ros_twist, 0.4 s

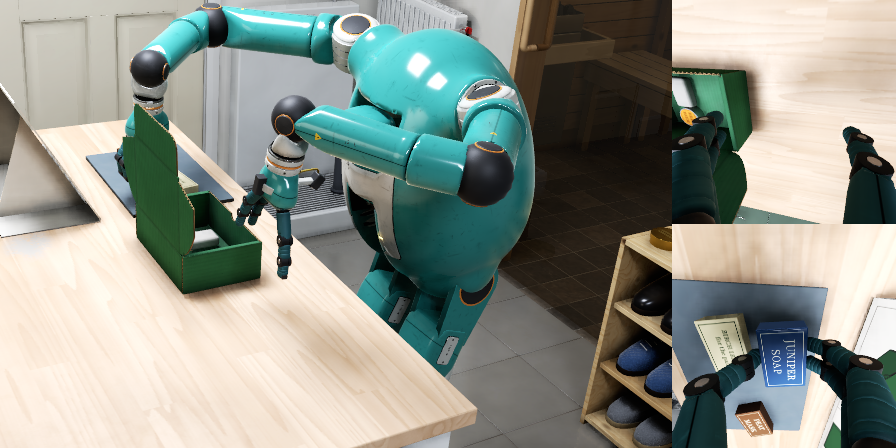R 495 -265 59, 1 -10 -100, 99 11 0, 43, tips 0 -31 145, 12 29 146, -12 29 147. L 460 219 134, 10 -16 -98, 1 99 -16, 126, tips 0 75 145, 12 -74 147, -12 -74 146. Base. Camera 1115 1518 900, -47 -77 -44, -87 49 7

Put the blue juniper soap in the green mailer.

right_twist: {linear: {x: -0.012, y: 0.086, z: 0.083}, angular: {x: 0.00, y: 0.00, z: 0.58}}
right_gripper: {position: 0.028}
right_thumb: {thumb_x: 0.000, thumb_y: 0.000, thumb_z: 0.000}
right_index: {index_x: 0.000, index_y: 0.000, index_z: 0.000}
right_middle: {middle_x: 0.000, middle_y: 0.000, middle_z: 0.000}
left_twist: {linear: {x: 0.000, y: 0.000, z: 0.000}, angular: {x: 0.00, y: 0.00, z: 0.00}}
left_gripper: {position: 0.126}
left_thumb: {thumb_x: 0.000, thumb_y: 0.000, thumb_z: 0.000}
left_index: {index_x: 0.000, index_y: 0.000, index_z: 0.000}
left_middle: {middle_x: 0.000, middle_y: 0.000, middle_z: 0.000}
cmd_vel: {linear: {x: 0.000, y: 0.000}, angular: {z: 0.000}}
